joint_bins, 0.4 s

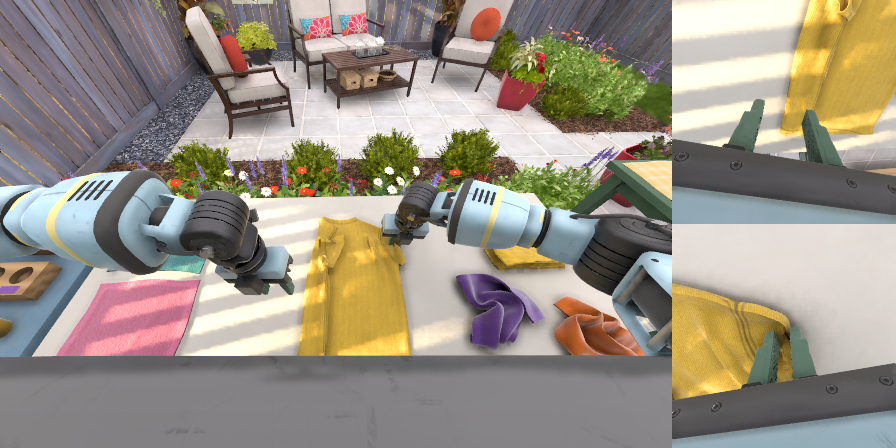R joints 90 34 -92 88 -116 69 64, 545 -178 796, 19 1 -98, -7 -100 -2, 15. L joints 105 43 -98 131 -100 74 84, 346 119 922, 0 -18 -98, -8 -98 18, 44. Torso joints 454. Base. Head 0 52. Camera 160 0 1363, 62 0 -78, 0 -100 0

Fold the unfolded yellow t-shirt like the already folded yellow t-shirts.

128 127 128 126 129 129 127 22 128 128 128 128 128 128 128 101 128 128 128 128 128 128
